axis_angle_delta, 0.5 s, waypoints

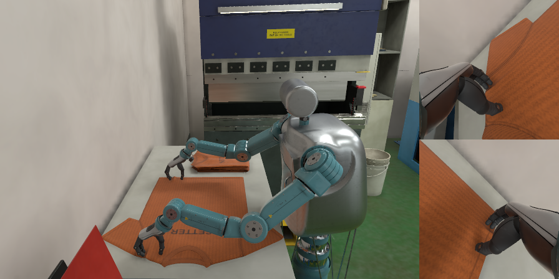R 675 -384 16, 1 0 -100, 100 -2 0, 50, tips 15 12 125, 21 77 125, 4 77 125. L 687 228 16, 0 0 -100, -100 2 0, 51, tips 15 -12 125, 21 -79 126, 4 -77 125. Base. Camera 418 1170 811, 3 -94 -34, -100 -3 -3

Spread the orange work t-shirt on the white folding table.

right position: 0.0 0.0 -0.4; rotation: 0.04 1.00 0.02 0.2; gripper: 3.4; thumb: 0.0 0.7 0.0; index: 0.0 -1.0 0.0; middle: 0.0 -0.9 0.1
left position: 0.0 0.0 -0.4; rotation: 0.51 0.74 -0.43 0.3; gripper: 3.5; thumb: 0.0 -0.7 0.0; index: 0.0 1.0 0.0; middle: 0.0 0.9 0.0
